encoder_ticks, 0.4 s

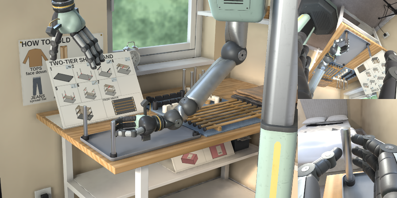R joints -2 6 -50 62 4 33 94, 422 136 102, 68 74 -1, 74 -68 0, 15, tips 0 -18 144, 23 15 146, 0 15 146, -23 15 146. L joints 127 68 -132 108 -71 23 -59, 461 363 404, -4 -26 -96, 99 -14 0, 126, tips 0 76 145, 23 -74 147, 0 -74 147, -23 -74 147. Torso joints 926. Base. Camera -114 1517 666, 28 -92 -29, -96 -29 1
2022,2111,1476,2748,2088,2429,3116,15,0,-18,144,23,15,146,0,15,146,-23,15,146,3489,2818,544,3281,1241,2313,1372,126,0,76,145,23,-74,147,0,-74,147,-23,-74,147,926,0,0,2048

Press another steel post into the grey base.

1919,2170,1518,2865,2129,2426,3107,37,0,-29,145,23,26,146,0,26,146,-23,26,146,3489,2819,544,3281,1242,2312,1372,126,0,76,145,23,-74,147,0,-74,147,-23,-74,147,926,0,0,2048
